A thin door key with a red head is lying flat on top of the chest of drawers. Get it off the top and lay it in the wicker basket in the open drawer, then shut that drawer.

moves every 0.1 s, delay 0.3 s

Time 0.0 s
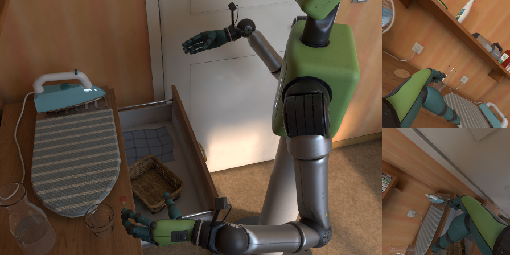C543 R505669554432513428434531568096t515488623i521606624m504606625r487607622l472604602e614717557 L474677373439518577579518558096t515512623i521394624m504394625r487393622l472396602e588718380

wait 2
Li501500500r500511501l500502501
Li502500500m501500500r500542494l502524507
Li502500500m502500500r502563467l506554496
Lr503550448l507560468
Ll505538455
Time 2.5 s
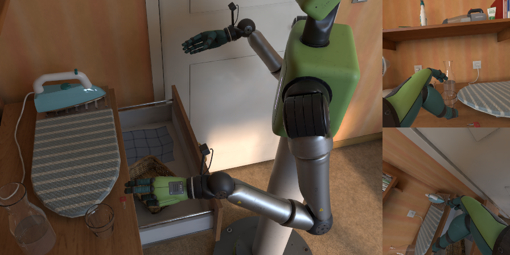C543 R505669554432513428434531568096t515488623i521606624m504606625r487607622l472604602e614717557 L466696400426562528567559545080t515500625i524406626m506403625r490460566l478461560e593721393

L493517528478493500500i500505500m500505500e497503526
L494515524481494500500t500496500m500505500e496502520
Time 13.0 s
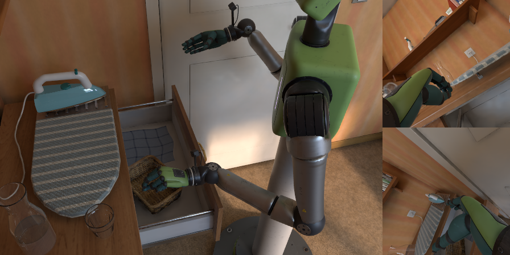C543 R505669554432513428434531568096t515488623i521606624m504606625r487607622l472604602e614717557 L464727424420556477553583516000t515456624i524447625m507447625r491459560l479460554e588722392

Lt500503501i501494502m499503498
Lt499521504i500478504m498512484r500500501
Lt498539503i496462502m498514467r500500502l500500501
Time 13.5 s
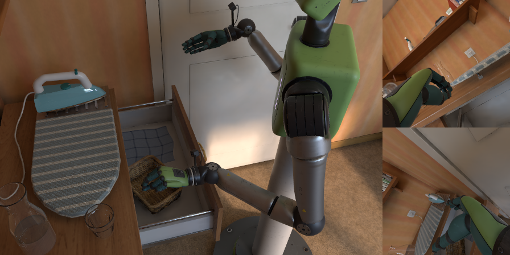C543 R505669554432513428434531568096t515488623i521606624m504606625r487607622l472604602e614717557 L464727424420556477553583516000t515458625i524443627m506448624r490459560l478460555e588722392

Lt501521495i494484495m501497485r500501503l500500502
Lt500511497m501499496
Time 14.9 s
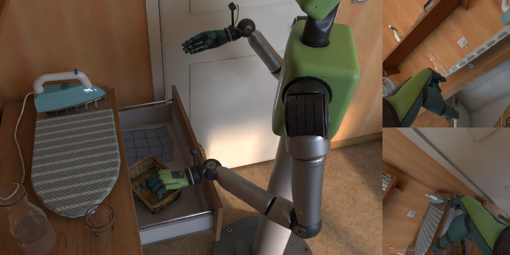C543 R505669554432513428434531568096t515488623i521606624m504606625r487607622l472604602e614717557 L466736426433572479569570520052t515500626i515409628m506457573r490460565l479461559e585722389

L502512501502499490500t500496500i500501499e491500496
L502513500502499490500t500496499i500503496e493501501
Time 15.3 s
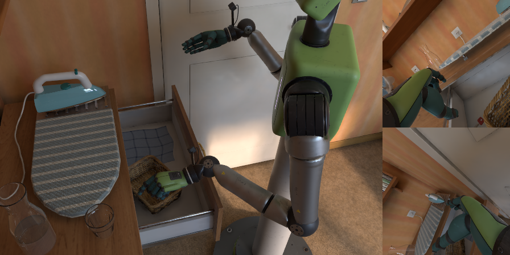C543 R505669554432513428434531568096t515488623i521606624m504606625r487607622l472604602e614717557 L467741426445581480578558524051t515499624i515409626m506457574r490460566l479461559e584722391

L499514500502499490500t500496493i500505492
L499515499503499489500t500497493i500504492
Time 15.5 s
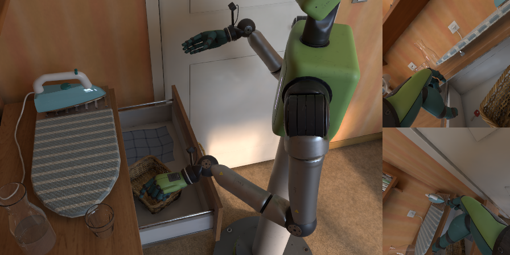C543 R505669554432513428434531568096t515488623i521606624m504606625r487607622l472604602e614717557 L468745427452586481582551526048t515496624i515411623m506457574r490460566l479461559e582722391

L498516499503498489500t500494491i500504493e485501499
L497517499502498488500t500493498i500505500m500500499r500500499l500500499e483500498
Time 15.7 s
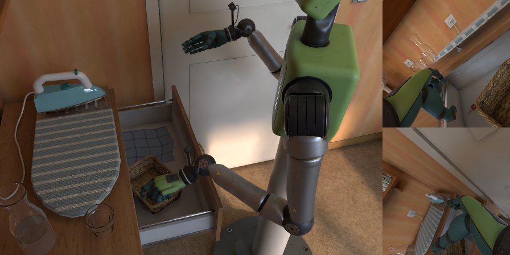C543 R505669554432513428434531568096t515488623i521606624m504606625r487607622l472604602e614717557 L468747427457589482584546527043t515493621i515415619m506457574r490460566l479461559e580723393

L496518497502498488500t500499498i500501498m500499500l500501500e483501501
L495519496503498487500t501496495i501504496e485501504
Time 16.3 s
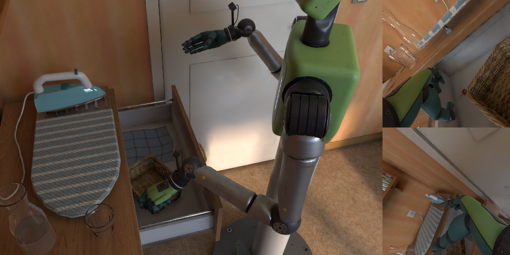C543 R505669554432513428434531568096t515488623i521606624m504606625r487607622l472604602e614717557 L467759426483598487592521533032t516486611i516422610m506456574r490460566l479461559e571724394

L496510497502499493500t500497499i500502499
Lt500494498i501506497m500500498r500500499l500500498
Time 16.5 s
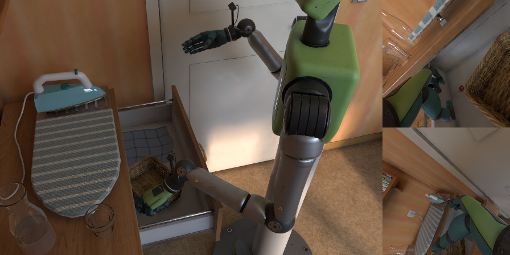C543 R505669554432513428434531568096t515488623i521606624m504606625r487607622l472604602e614717557 L466765425495599490594508534028t516483607i516424608m506456574r490460566l479461560e567724395

Lt500499500i500501500m500499500r500500501l500500499
Lt500498500i500504500m500500499r500500499
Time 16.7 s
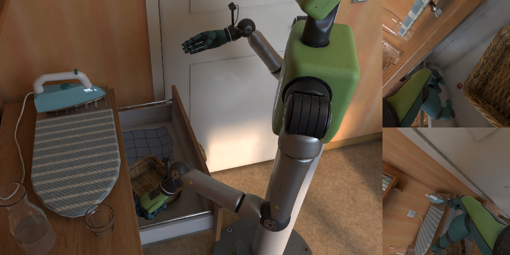C543 R505669554432513428434531568096t515488623i521606624m504606625r487607622l472604602e614717557 L465768425502600492594501535023t516480607i516427608m506457574r490460566l479461560e564724396

L500501500t501502501i500497502m500500501r500500501l500500501
L497507499499499500500
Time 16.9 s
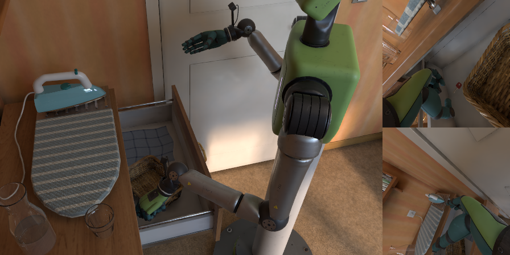C543 R505669554432513428434531568096t515488623i521606624m504606625r487607622l472604602e614717557 L465768425503600492594499535019t516477606i517430606m506457573r490460565l478461559e563724396

L492514498499498500500t500502500
L489519498499498500500e488498499
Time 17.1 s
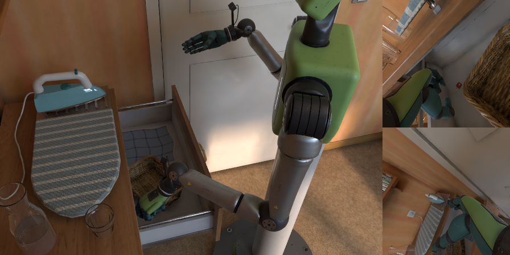C543 R505669554432513428434531568096t515488623i521606624m504606625r487607622l472604602e614717557 L465768425503600492594500535019t516477606i517430607m506456574r490460566l478461559e563724396

L489522497499497500500e483496494
L488523496499497500500i499499499e484497498
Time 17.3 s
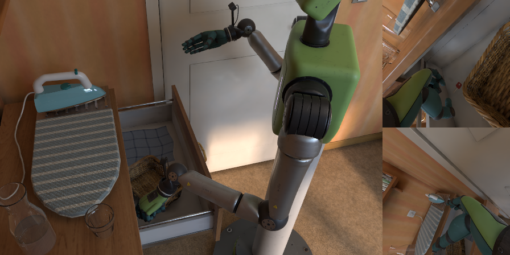C543 R505669554432513428434531568096t515488623i521606624m504606625r487607622l472604602e614717557 L464770424504600491593500536021t517478606i517428608m506456574r490460566l478461560e563724397

L488522497499497499500t500501500e486498505
L489522497499497499500
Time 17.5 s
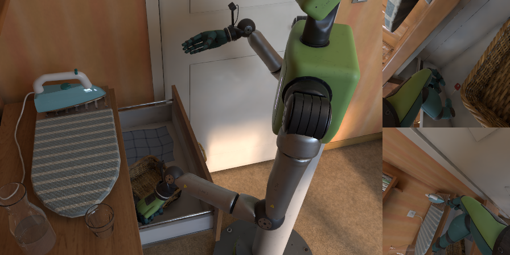C543 R505669554432513428434531568096t515488623i521606624m504606625r487607622l472604602e614717557 L462774424504600491593500537022t517479606i517428608m506456574r490460566l478461560e560723397

L489522497499497500500
L492518498
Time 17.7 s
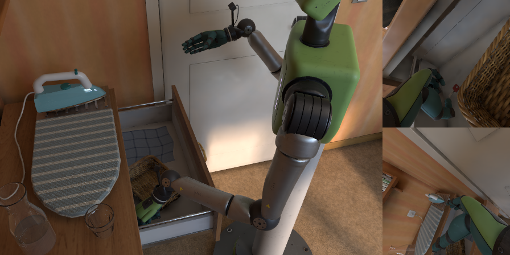C543 R505669554432513428434531568096t515488623i521606624m504606625r487607622l472604602e614717557 L459780423504599490592500540022t516479606i517427608m506456574r490460566l478461560e556723396

L496514499
L499511499
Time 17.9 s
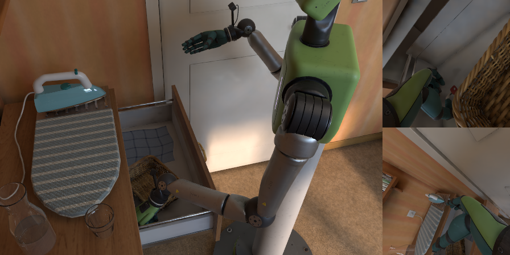C543 R505669554432513428434531568096t515488623i521606624m504606625r487607622l472604602e614717557 L457784423505599490591499542023t516480606i517427607m506456574r490460566l478461560e553722398

L500509500e495498497
L500506500e495498496
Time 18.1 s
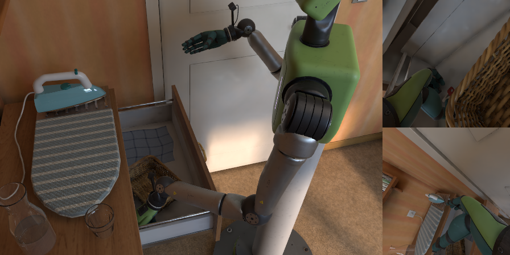C543 R505669554432513428434531568096t515488623i521606624m504606625r487607622l472604602e614717557 L455789422506599489590500543023t516480606i517427607m506456574r490460566l478461560e551722400

Le498499498
L501501500500499500500i500499501
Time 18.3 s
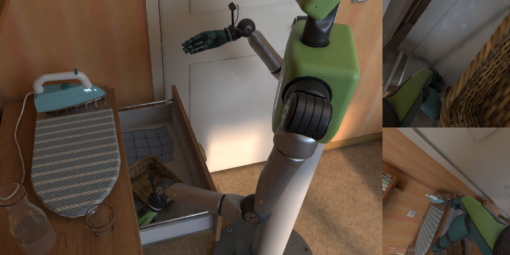C543 R505669554432513428434531568096t515488623i521606624m504606625r487607622l472604602e614717557 L455791422505599489590500543023t516480606i517427607m506456574r490460566l478461560e551722401

hold
hold
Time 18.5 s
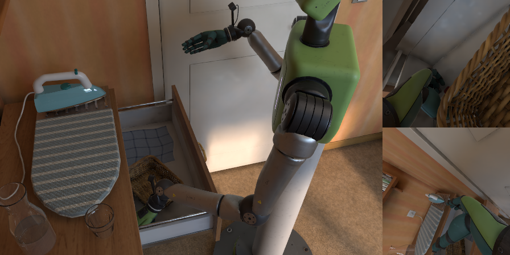C543 R505669554432513428434531568096t515488623i521606624m504606625r487607622l472604602e614717557 L455792422505599489590500543023t516480606i517427607m506456574r490460566l478461560e549722400

L500502500i499499501
L500504500t500497500i500502501
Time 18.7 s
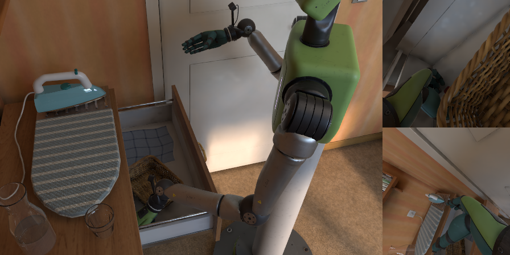C543 R505669554432513428434531568096t515488623i521606624m504606625r487607622l472604602e614717557 L455792422505599489590500544023t516480606i517427607m506456574r490460566l478461560e549722400

Lt500496500i500504501
Lt501495500
Li501504501
Lt501497501i501504501
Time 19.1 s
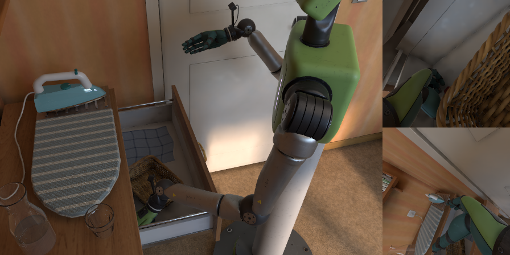C543 R505669554432513428434531568096t515488623i521606624m504606625r487607622l472604602e614717557 L455792422505599489590501544023t516480606i517428607m506456574r490460566l478461560e549722400

Li500504501
Lt500498500i500504501
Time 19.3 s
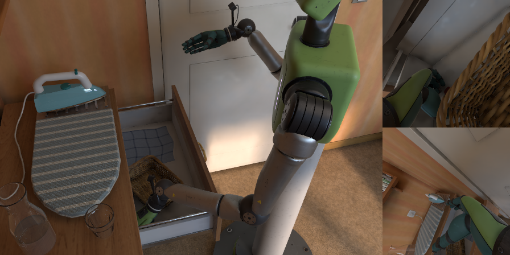C543 R505669554432513428434531568096t515488623i521606624m504606625r487607622l472604602e614717557 L455792422505599489590501544020t516477606i517429607m506456574r490460566l478461560e549722400

Lt501497500i500504501
Lt501497500i501504501
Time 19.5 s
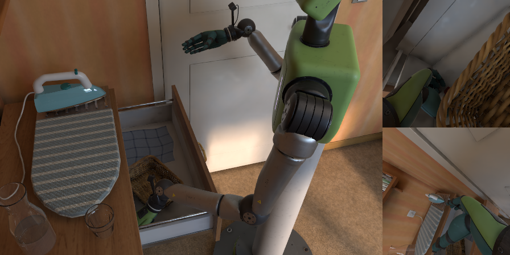C543 R505669554432513428434531568096t515488623i521606624m504606625r487607622l472604602e614717557 L454792422505599489590501544016t517475606i518432607m506456574r490460566l478461560e549722400

Lt501497500i501504501
Lt500497500i500504501
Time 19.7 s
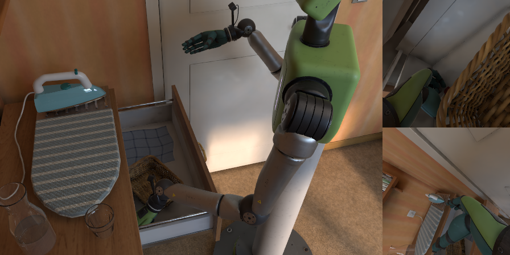C543 R505669554432513428434531568096t515488623i521606624m504606625r487607622l472604602e614717557 L455792422505599489590501544014t517474606i517434607m506456574r490460566l478461560e549722400

Lt500500499i500501500
Lt500497499i500503499m500500498r500500498l501500498
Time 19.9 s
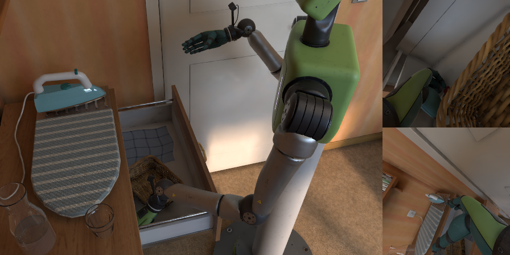C543 R505669554432513428434531568096t515488623i521606624m504606625r487607622l472604602e614717557 L454792422505599489590501544011t517472606i518436607m506456574r490460566l478461560e549722400

Lt501495498i501505498m500500497r500500497
L502504500500501499500m500500497r500500497l501499497
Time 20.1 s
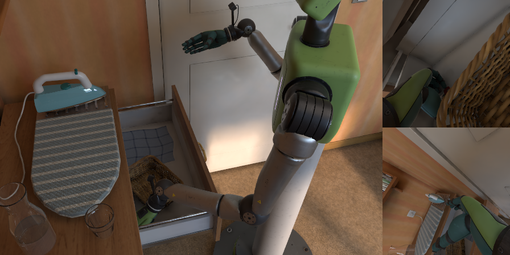C543 R505669554432513428434531568096t515488623i521606624m504606625r487607622l472604602e614717557 L454792422505599489590501544010t517472606i518437607m506456574r490460566l478461560e549722400

L501504501502503500500t501495498i501506498m500500497r500500497
L501504503504504501500m500500497r500500497l501500498
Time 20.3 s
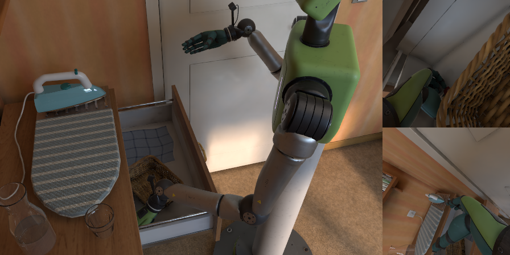C543 R505669554432513428434531568096t515488623i521606624m504606625r487607622l472604602e614717557 L454792422505599489590501544010t517472606i518437607m506456574r490460566l478461559e549722400

L501504505505505501500m500500497r500500497l500500498
L500505505506506501500
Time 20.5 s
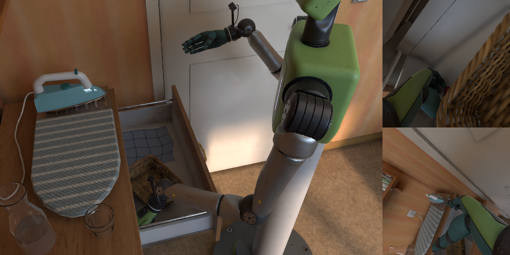C543 R505669554432513428434531568096t515488623i521606624m504606625r487607622l472604602e614717557 L455792422505599489590500543009t517471606i518437607m506456572r490460564l479461557e549722400

L500505504505506502500i501507498m500500497r500500497l500500498
L501504504504505502500
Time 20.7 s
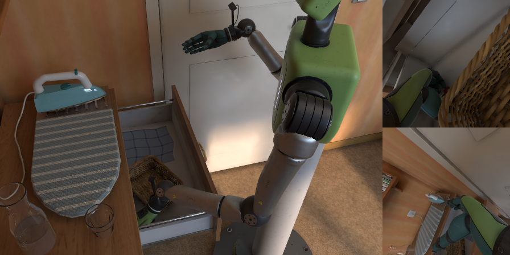C543 R505669554432513428434531568096t515488623i521606624m504606625r487607622l472604602e614717557 L454792422503600492591500541009t517471606i518436607m506456570r490460562l479460556e550722398

L501504503503503501500t500495498m500500497r500499497l500499498
hold
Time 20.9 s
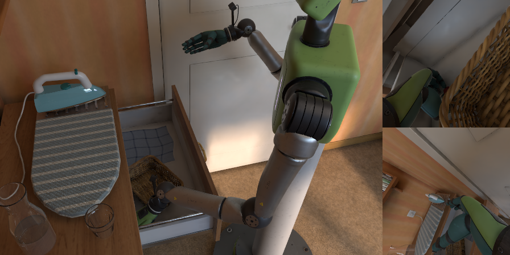C543 R505669554432513428434531568096t515488623i521606624m504606625r487607622l472604602e614717557 L454792424502600496593500537009t518471606i518437607m506456568r490460560l479460555e551721397

Lm500499498l500499498
Lm500499498r499499499
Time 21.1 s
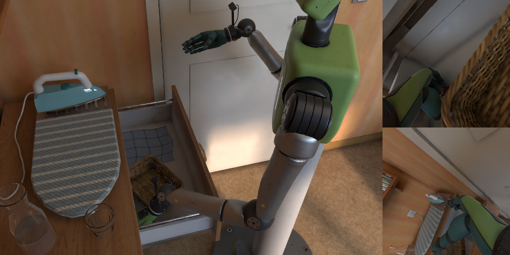C543 R505669554432513428434531568096t515488623i521606624m504606625r487607622l472604602e614717557 L454792424500600499594501533009t517470606i518436607m506456566r490460559l479460554e552721395

Lt500494498i501508497l500499499
Lt501493497i502510496r499498499
